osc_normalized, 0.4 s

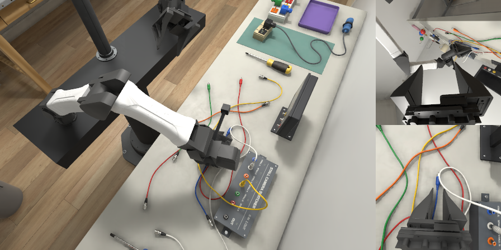R 551 -30 828, 4 57 -82, 100 4 8, 23. L 251 65 982, 53 -79 -31, 53 60 -60, 75. Camera 653 -348 1511, -30 36 -88, 81 58 -4

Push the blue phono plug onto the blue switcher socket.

[-0.016, 0.151, -0.059, 0.002, 0.011, 0.004, 0.39, 0.000, 0.000, 0.000, 0.000, 0.000, 0.000, -1.00]
